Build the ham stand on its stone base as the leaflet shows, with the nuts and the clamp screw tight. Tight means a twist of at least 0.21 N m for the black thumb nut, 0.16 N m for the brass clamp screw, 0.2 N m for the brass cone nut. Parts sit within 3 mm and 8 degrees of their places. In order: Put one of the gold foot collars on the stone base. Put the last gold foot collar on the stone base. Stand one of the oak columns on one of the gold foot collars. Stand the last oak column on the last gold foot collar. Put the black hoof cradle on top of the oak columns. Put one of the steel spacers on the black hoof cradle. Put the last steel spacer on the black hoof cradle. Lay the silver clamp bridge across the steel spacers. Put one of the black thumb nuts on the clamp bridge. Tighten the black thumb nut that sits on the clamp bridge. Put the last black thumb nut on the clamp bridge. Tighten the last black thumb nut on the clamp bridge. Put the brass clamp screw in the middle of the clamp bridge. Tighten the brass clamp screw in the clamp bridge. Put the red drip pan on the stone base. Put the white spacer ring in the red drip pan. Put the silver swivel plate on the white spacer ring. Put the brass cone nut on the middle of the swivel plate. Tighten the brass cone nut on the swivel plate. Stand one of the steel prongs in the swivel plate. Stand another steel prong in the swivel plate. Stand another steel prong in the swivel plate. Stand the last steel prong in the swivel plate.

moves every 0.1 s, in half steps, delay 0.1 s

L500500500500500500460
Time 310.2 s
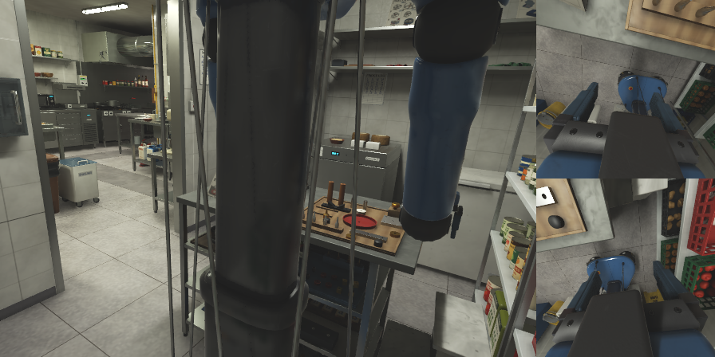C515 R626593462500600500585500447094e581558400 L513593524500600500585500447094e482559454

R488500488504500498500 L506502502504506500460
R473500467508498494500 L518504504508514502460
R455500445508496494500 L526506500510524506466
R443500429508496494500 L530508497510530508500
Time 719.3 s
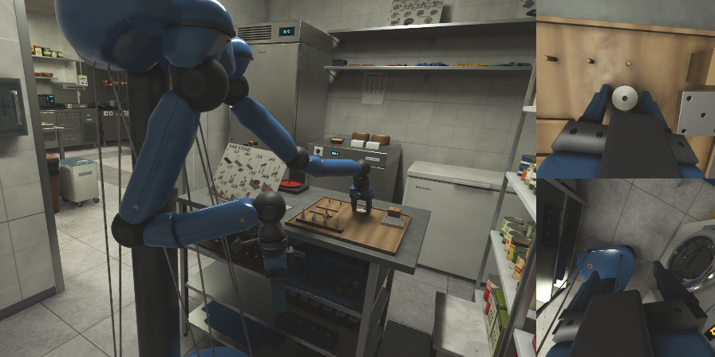C515 R508619413515599499502499400094e421577418 L615626586520595524577500436058e529558545

L500500500500500500460
L498500500500500500460
L498500500500500500460
L500500500500500500460
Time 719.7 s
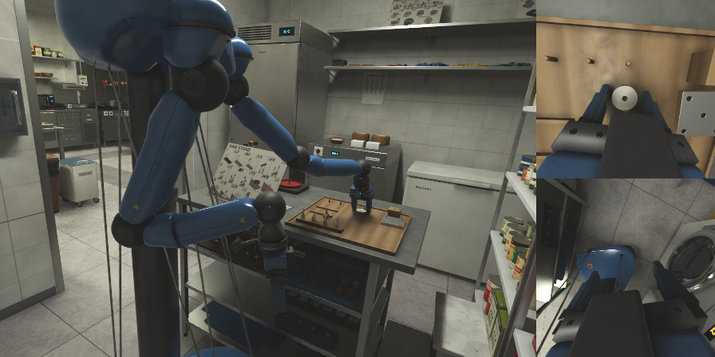C515 R508619413515599499502499400094e421577418 L615626586519595524577501436051e529557545

L500500500500500500490
L500500500500500500490
L500500500500500500490
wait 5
L500472502500498500500
L502442508
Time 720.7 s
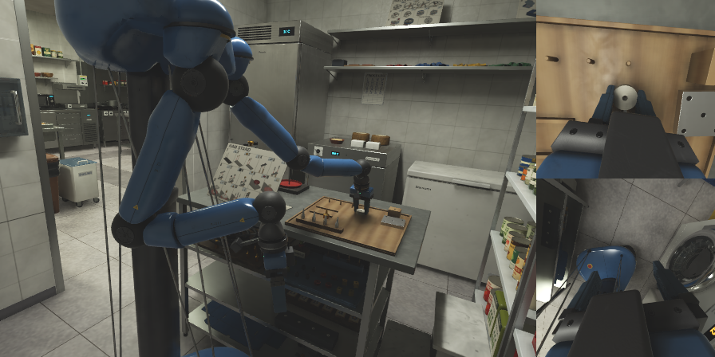C515 R508619413515599499502499400094e421577418 L615626586519595524577501436040e529557545

L502420518500496500500
L503408530500492500500
L503400534500490500500
L503400534500492500500
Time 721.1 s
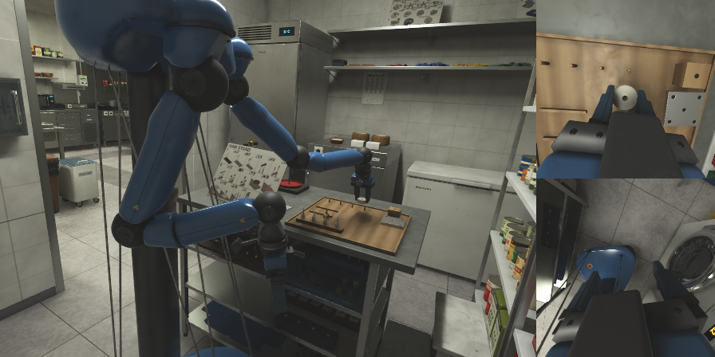C515 R508619413515599499502499400094e421577418 L616610590519595525579500439040e530556547

L505402536500492500500
L505402536500490500500
L503402534500492500500
L503402534498492500500
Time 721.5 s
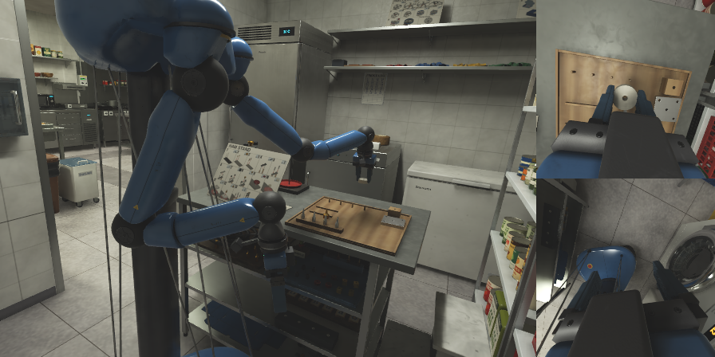C515 R508619413515599499502499400094e421577418 L617588598517595526583500445040e534549552

L503400536498490500500
L503402534500492500500
L503402534500492500500
L503406532498492500500
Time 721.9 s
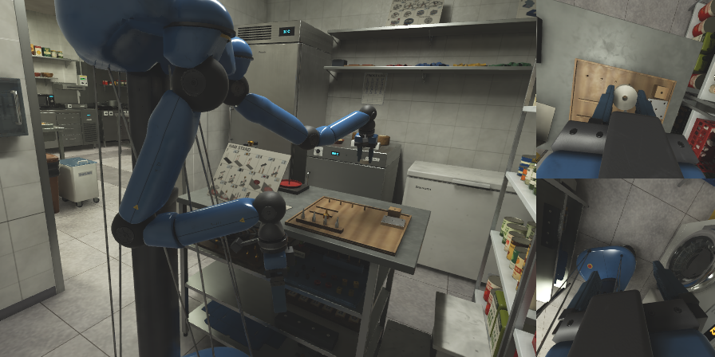C515 R508619413515599499502499400094e421577418 L617566605516595526587499450040e540537558

L504422526498494500500
L502444520500494498500
L500470510
hold
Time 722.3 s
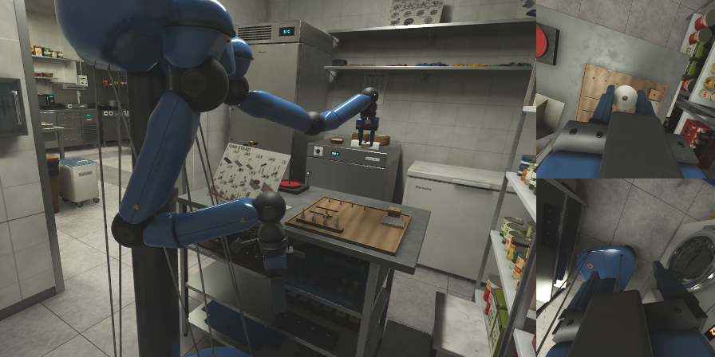C515 R508619413515599499502499400094e421577418 L618549611515595526589498455040e544524562

hold
hold
B499500500
B496501498
B491503496
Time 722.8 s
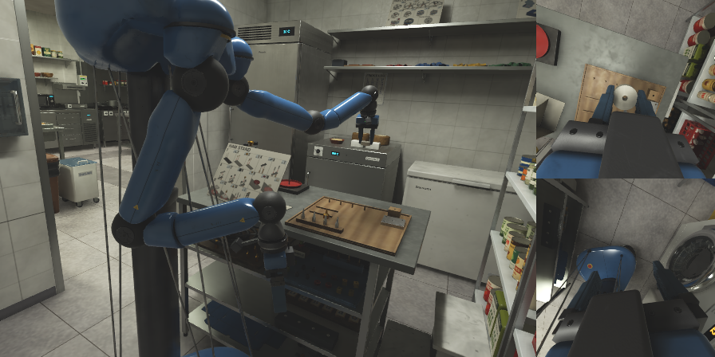C515 R508619413515599499502499400094e421577418 L618548612515595527589498455040e543523563

B486505494
B481507492
B476508490
B471510489
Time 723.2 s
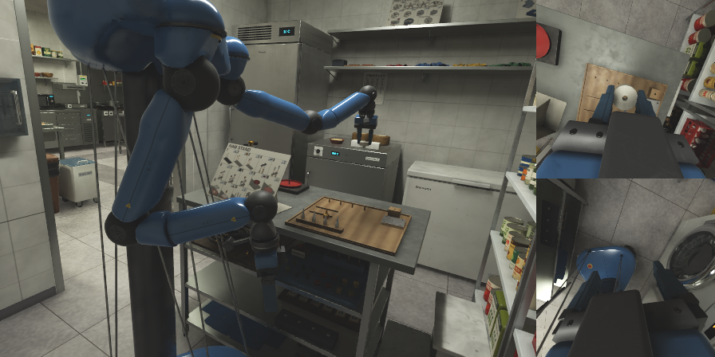C515 R501619414514599499500499400094e415577420 L615549611516595526589498454040e540523563

B467511487
B464513485
L498498502 B460514484
B456515482
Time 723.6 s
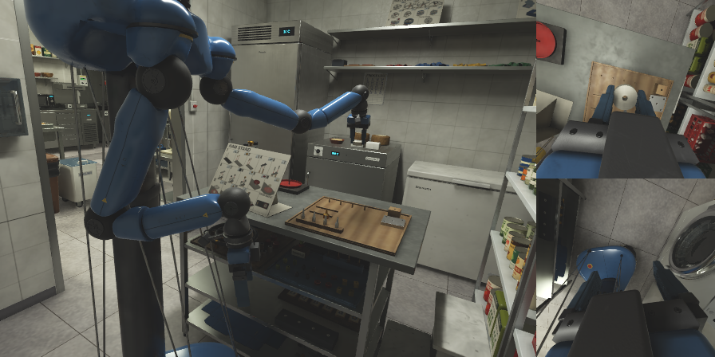C515 R485619417515599498496499400094e399577427 L607548610517595526587498450040e529523565

B452516480
B449518479
B446519478
B444520477
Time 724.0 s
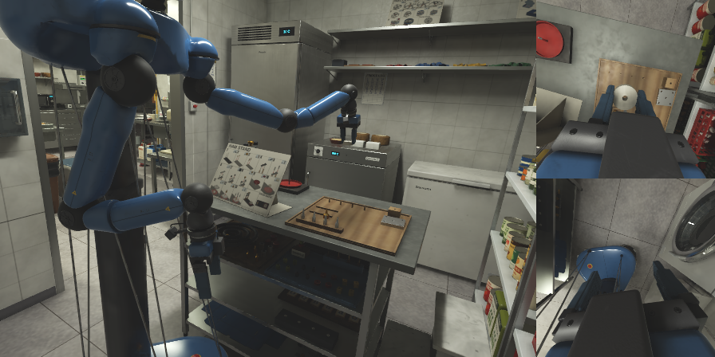C515 R462619424514599498490499400094e376577439 L595548608518595525584498445040e514523568

B442521476
B440521475
B438522475
B437522474
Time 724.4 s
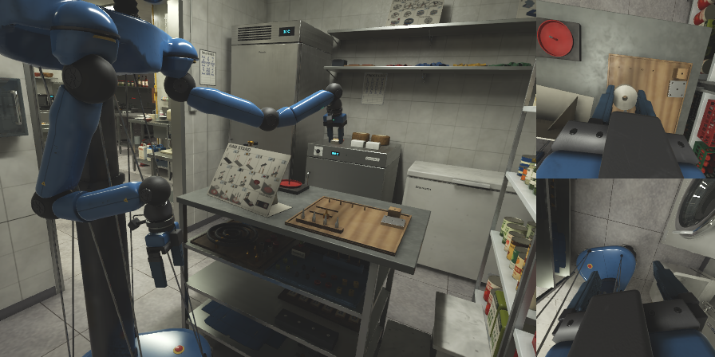C515 R433619433514599496483499401094e349577455 L579548608520595523579498439040e496523574

B436523473
B436523474
B436523474
B436523474
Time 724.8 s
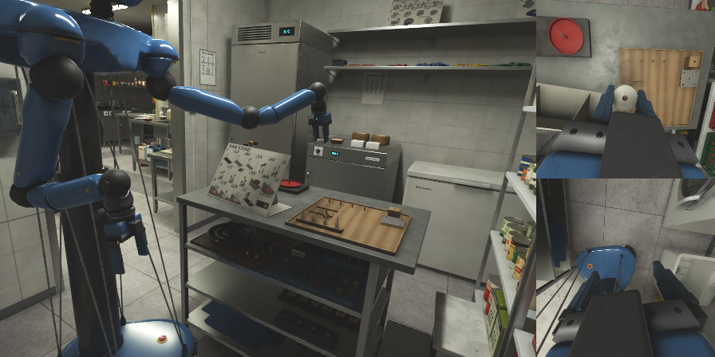C515 R403619446514599495475499403094e320577474 L562548608522595522574498433040e477523581

B436523474
B438522474
B439521475
B440521475
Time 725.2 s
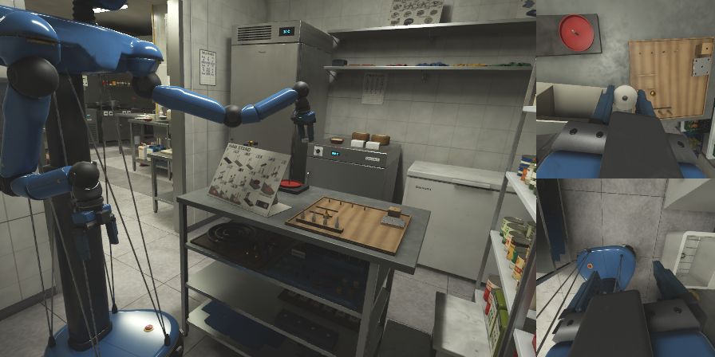C515 R373618462514599494467499405094e294577496 L546548611524595520568498427040e459523590

B443520476
B445520477
B448518479
B451517480
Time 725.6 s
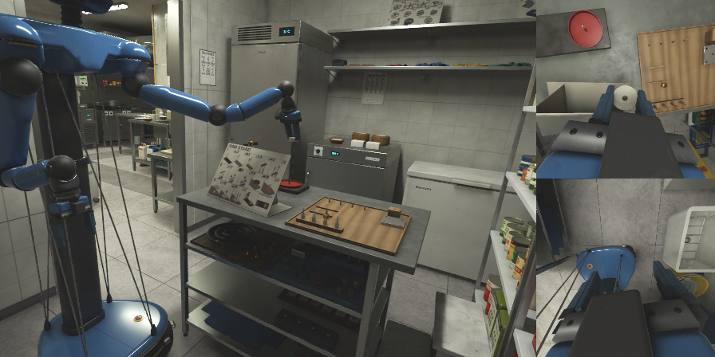C515 R348619478513599493460499408094e271577518 L531548613525595518563498422040e443523599

B455516482
B458515483
B461513484
B465512486
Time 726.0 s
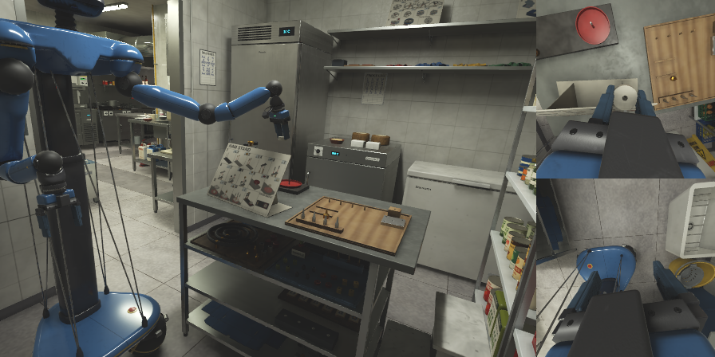C515 R329618492513599492455499411094e254577537 L519548617526595516558498419040e430523608

B470510488
B475508489
B479507491
B483506493
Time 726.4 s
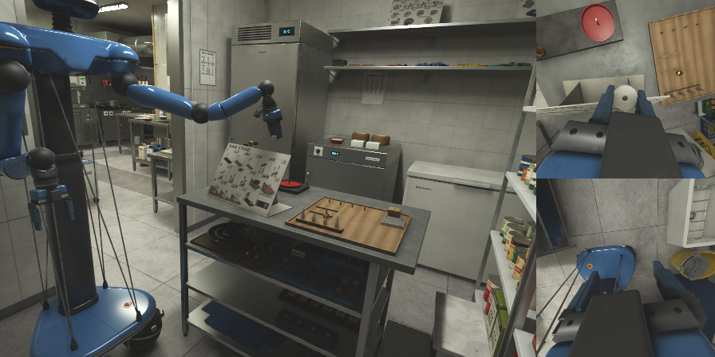C515 R316618502513599492452499412094e244577549 L511548620527595515555498416040e422523614

B488504495
B493502497
hold
B499503499
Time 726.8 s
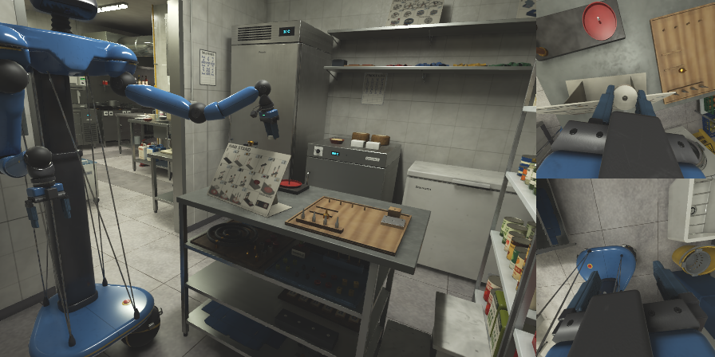C515 R311618506512599492450499413094e240577555 L508548621527595515554498416040e419523616

B498508497
B496513495
B495517494
B493522492
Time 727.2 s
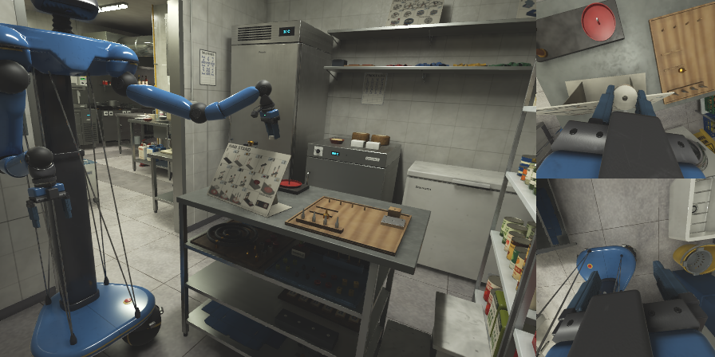C515 R312619508512599492449499414094e240577558 L510548620527595515553499415040e420523618

B491526490
B490530489
B490534488
B489537486
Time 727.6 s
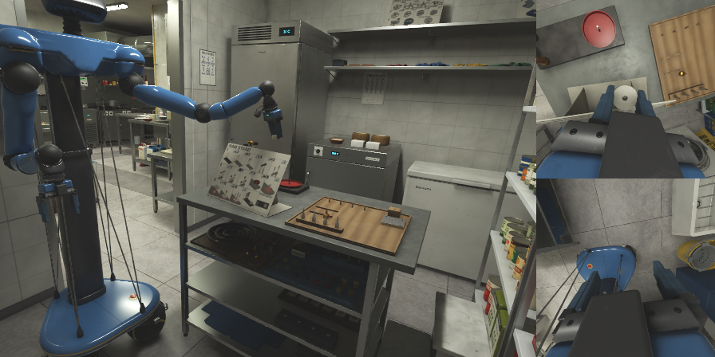C515 R313619520512599491447499415094e243577571 L514548626527595514550498414040e424523626

B488540485
B487543484
B486545483
B486546482
